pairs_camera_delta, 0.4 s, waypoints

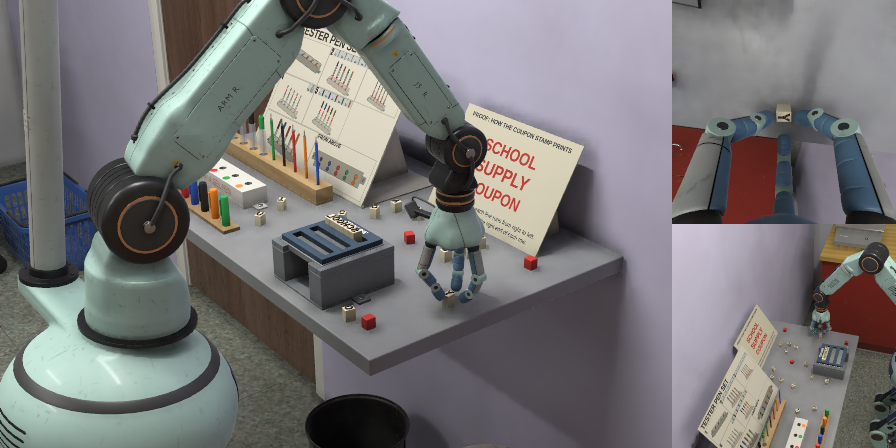R 188 105 1715, 3 90 43, 97 -13 20, 27, tips 0 -22 146, 19 11 146, -18 11 146. Base. Camera 868, -4 -90 -43

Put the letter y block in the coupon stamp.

position x=+0 y=+5 z=+2 rotation rx=+0.0 ry=-0.1 rz=-0.1 grip=+1 index index_x=+0 index_y=+0 index_z=+0 middle middle_x=+0 middle_y=+0 middle_z=+0 | base forward=+0 left=+0 turn_left=+0.0
